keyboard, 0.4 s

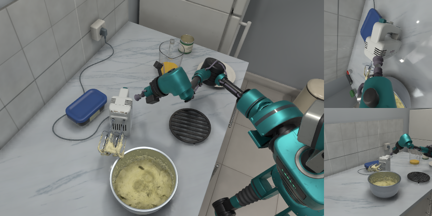R -22 699 608, -68 72 15, 70 58 41, 40. Camera 892, 8 77 63, 100 -10 0

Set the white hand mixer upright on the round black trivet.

> a21 r16 w2 k3 q2 l16
